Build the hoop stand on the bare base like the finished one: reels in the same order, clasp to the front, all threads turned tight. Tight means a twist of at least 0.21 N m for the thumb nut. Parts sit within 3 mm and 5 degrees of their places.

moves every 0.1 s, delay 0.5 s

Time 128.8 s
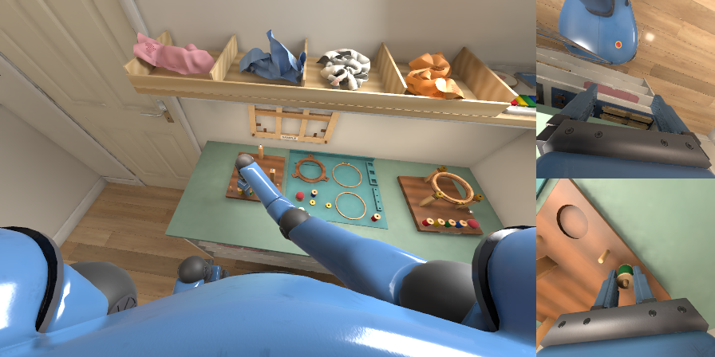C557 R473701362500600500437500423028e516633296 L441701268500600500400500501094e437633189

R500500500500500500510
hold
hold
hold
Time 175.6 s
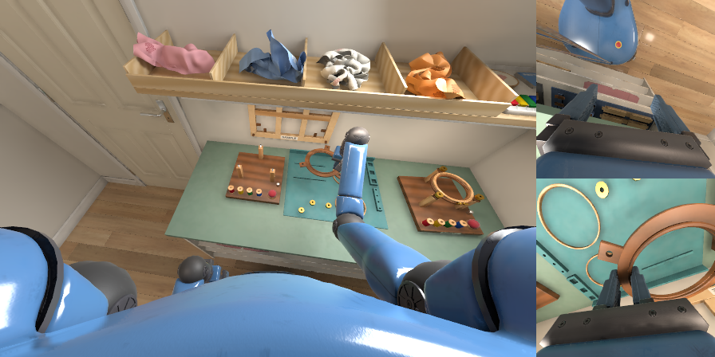C557 R579672377507598516408500540023e558640294 L441701268500600500400500501094e437633188

B506550541
B507555545
B507554545
B505548541
B504538533
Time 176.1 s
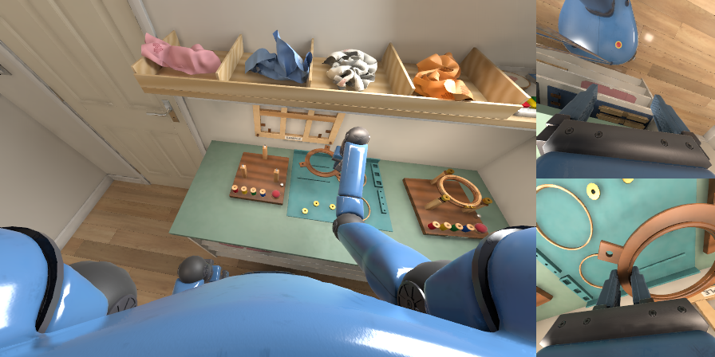C557 R577672378506599516408499540023e555640295 L440701268499600500400499501094e433633189

B503524522
B501510510
hold
hold
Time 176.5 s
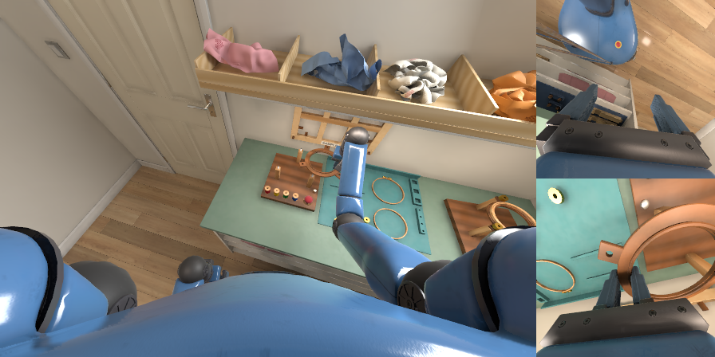C557 R580672377508598516408501540023e560640293 L442702267500600500400500501094e439633187

hold
hold
hold
R493505501 B500500500
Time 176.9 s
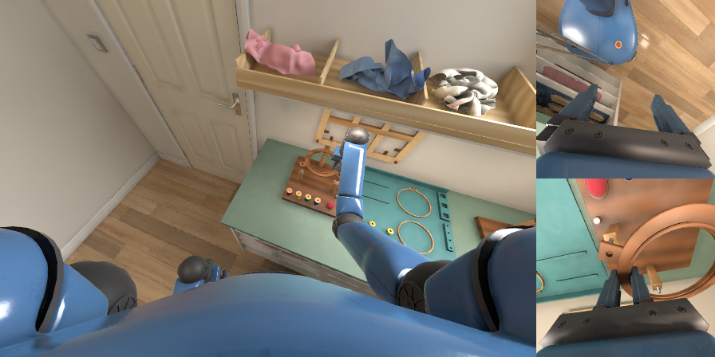C557 R580672377508598516408501540023e560640294 L442702268501600500400501501094e439633188

R492512501
R496513501
R500508501
R500503500
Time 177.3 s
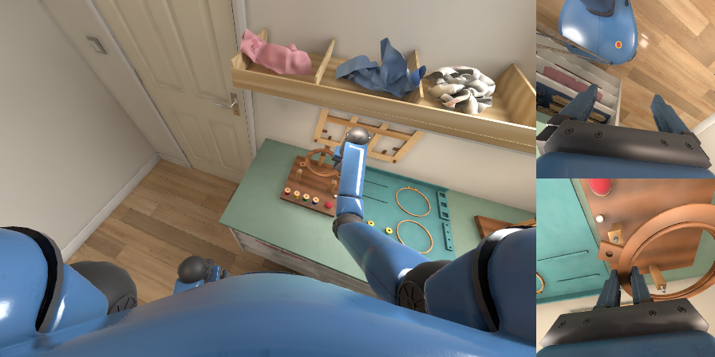C557 R578672377507598516408500540023e557640294 L441701268500600500400500501094e436633188

hold
R498499500500499500500
hold
hold
